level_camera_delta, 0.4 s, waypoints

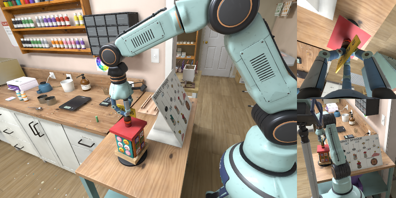R -116 343 499, 3 100 5, -50 5 -86, 0, tips 0 -10 145, 6 5 143, -5 5 144. Base. Camera 603, -2 49 87, 100 5 0

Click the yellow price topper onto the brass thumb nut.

R500500500500499500505t500497501i503502501m497502500 B500500500
